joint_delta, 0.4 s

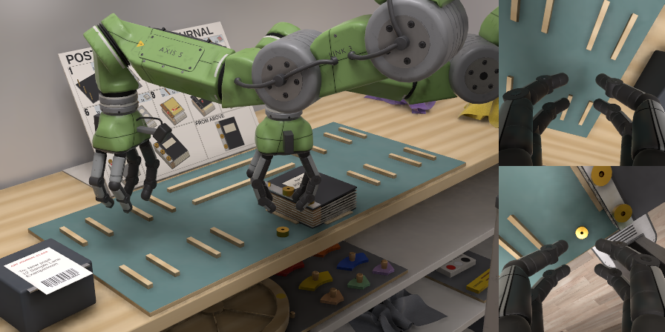R joints -52 -10 44 69 133 130 -50, 330 119 85, 0 0 -100, -58 -81 0, 32, tips 18 -24 146, 18 25 147, -18 24 147, -18 -24 147. L joints 18 -16 72 42 41 -120 -49, 481 330 109, 0 0 -100, -32 95 0, 32, tips 18 24 147, 18 -24 146, -18 -24 147, -18 24 146. Torso joints 778. Base. Camera -495 939 626, 69 -62 -38, -67 -74 -2

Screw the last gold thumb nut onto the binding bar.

R501525469509496508682501t500500500i500500500m500500500r500500500 L500499500500500500500500t500499500i500499501m500500500r500499500 B500500500
